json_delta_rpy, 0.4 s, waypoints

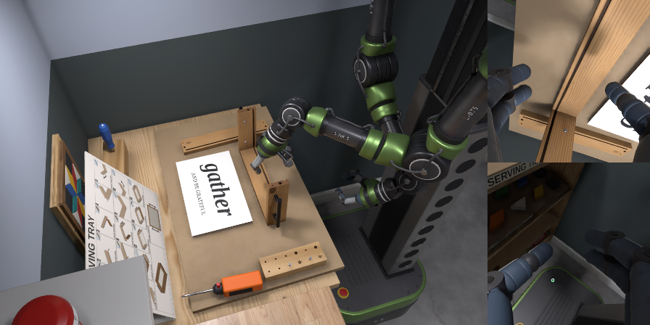R 195 2 871, 29 -79 -54, -74 -54 39, 32, tips 0 -25 145, 12 24 146, -12 24 147. L 420 -78 972, -8 -21 -97, 96 25 -13, 75, tips 0 47 145, 12 -46 147, -12 -46 147. Base. Camera 705 682 1951, -16 -62 -77, -96 28 -3

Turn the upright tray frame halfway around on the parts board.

{"right": {"rotation": {"roll": 0.0, "pitch": -0.1, "yaw": 0.0}, "thumb": {"thumb_x": 0.0, "thumb_y": -0.6, "thumb_z": -0.1}, "index": {"index_x": 0.0, "index_y": 0.1, "index_z": -0.1}, "middle": {"middle_x": 0.0, "middle_y": 0.7, "middle_z": -0.1}}, "left": {"position": {"x": 30.5, "y": -7.9, "z": -35.7}, "rotation": {"roll": 12.4, "pitch": -4.3, "yaw": -15.8}, "thumb": {"thumb_x": 0.0, "thumb_y": -0.2, "thumb_z": -0.1}, "index": {"index_x": 0.0, "index_y": 0.2, "index_z": -0.6}, "middle": {"middle_x": 0.0, "middle_y": 0.0, "middle_z": 0.2}}, "base": {"forward": 0.0, "left": -0.1, "turn_left": 0.0}}
